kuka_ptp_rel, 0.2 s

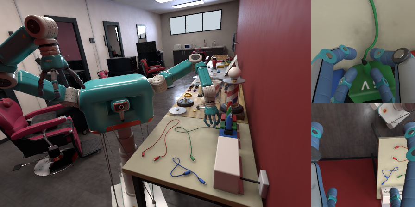R joints 125 63 -70 91 129 -115 -24, 365 -205 439, 0 0 -100, 0 100 0, 126, tips 0 -73 123, 72 0 123, 0 72 123, -72 0 123. L joints 71 120 -96 127 87 -54 7, 287 534 55, 13 7 -99, -95 28 -10, 30, tips 0 22 123, 21 0 123, 0 -22 123, -24 0 123. Torso joints 399. Base. Camera 1017 -28 574, -90 25 -37, 30 95 -9

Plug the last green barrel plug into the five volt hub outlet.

R: PTP_REL {A1 -0.02, A2 -0.11, A3 -0.03, A4 -0.13, A5 -0.06, A6 -0.01, A7 -0.06}
L: PTP_REL {A1 1.83, A2 -1.21, A3 3.56, A4 2.39, A5 1.50, A6 -4.73, A7 0.82}
L: GRIP(40.4)
L: SET_thumb({thumb_x 0.0, thumb_y 1.0, thumb_z 0.0})
L: SET_index({index_x 1.0, index_y 0.0, index_z 0.0})
L: SET_middle({middle_x 0.0, middle_y -1.0, middle_z 0.0})
L: SET_ring({ring_x 0.9, ring_y 0.0, ring_z -0.7})
